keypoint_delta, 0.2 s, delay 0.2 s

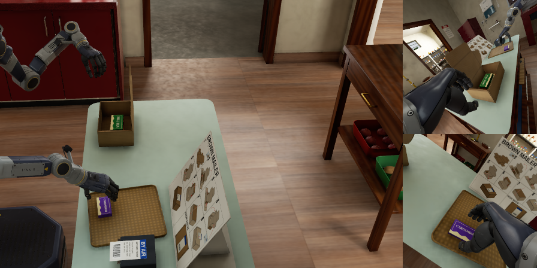R -312 1245 1267, 0 99 16, 97 -4 24, 68, tips 15 5 124, 21 88 125, 4 88 126, -12 89 121, -28 91 109. L -439 1140 1917, 23 89 -39, -66 44 61, 36, tips 15 -21 125, 21 -72 125, 4 -72 125, -13 -72 121, -28 -75 109. Base. Camera 2054, 2 60 80, 100 -4 0

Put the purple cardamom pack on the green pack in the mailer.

R507545503496501499505501500t500500500i500500500m500500500r500499500l500501499 L501500500496503503502499497t500501500i500500500m500500500l500500500 B500500500
